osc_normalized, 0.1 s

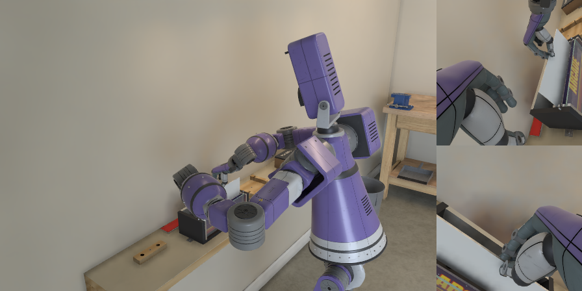R 457 53 177, 11 0 -99, 99 3 11, 0, tips 15 41 123, 23 52 124, 6 51 125, -10 42 56. L 388 313 274, 36 -11 -93, -56 77 -31, 36, tips 16 -22 124, 23 -72 125, 6 -73 126, -10 -40 66. Base. Camera -498 1185 941, 60 -71 -36, -77 -64 -3

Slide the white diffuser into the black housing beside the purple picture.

[0.000, -0.002, -0.061, 0.000, 0.000, 0.000, 1.00, -0.009, -0.028, 0.042, 0.002, 0.020, 0.019, 0.004, 0.016, 0.018, 0.000, 0.009, -0.011, 0.000, 0.000, 0.000, 0.000, 0.000, 0.000, 0.25, 0.000, 0.000, 0.000, 0.000, 0.000, 0.000, 0.000, 0.000, 0.000, 0.000, 0.000, 0.000, 0.000, 0.000, 0.000]
